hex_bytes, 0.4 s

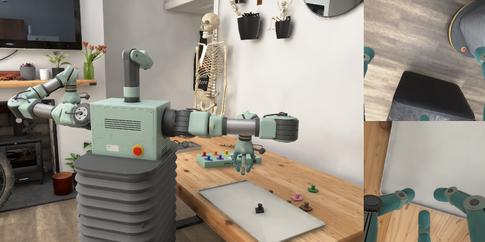R 297 504 1286, 0 100 1, -96 1 -29, 32, tips 0 -24 146, 21 12 147, -21 12 147. L -573 322 1508, 0 100 0, 97 0 -25, 142, tips 0 82 147, 71 -41 147, -71 -41 147. Base. Camera 609, 0 21 98, 100 -2 0

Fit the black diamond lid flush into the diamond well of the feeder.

CCE89780C800800800C5A800800800800800800800800800800800800800800800000800800800800800800800800800800800800
